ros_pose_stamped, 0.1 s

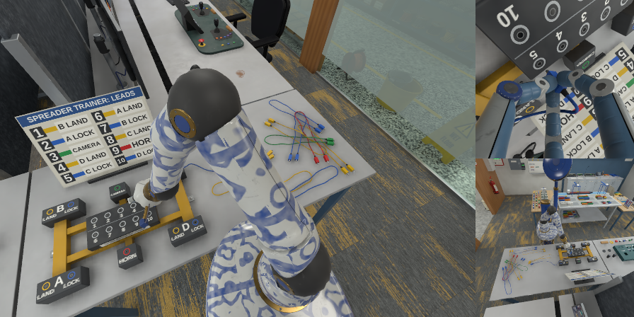R 403 379 902, 38 49 -78, 55 56 62, 4, tips 0 -5 144, 11 5 146, -12 4 146. Base. Camera 11 134 1584, 56 -13 -81, -23 -97 0
pose: {position: {x: 0.4028, y: 0.3794, z: 0.9023}, orientation: {x: 0.346, y: 0.879, z: 0.316, w: 0.092}}
gripper: {position: 0.0045}
thumb: {thumb_x: 0.0000, thumb_y: -0.0055, thumb_z: 0.1443}
index: {index_x: 0.0114, index_y: 0.0046, index_z: 0.1464}
middle: {middle_x: -0.0122, middle_y: 0.0041, middle_z: 0.1463}
base: {forward: 0.0000, left: 0.0000, turn_left: 0.000}

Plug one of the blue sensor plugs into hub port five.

pose: {position: {x: 0.4048, y: 0.3789, z: 0.8919}, orientation: {x: 0.348, y: 0.880, z: 0.308, w: 0.099}}
gripper: {position: 0.0000}
thumb: {thumb_x: 0.0000, thumb_y: 0.0015, thumb_z: 0.1404}
index: {index_x: -0.0047, index_y: -0.0020, index_z: 0.1374}
middle: {middle_x: 0.0041, middle_y: -0.0024, middle_z: 0.1373}
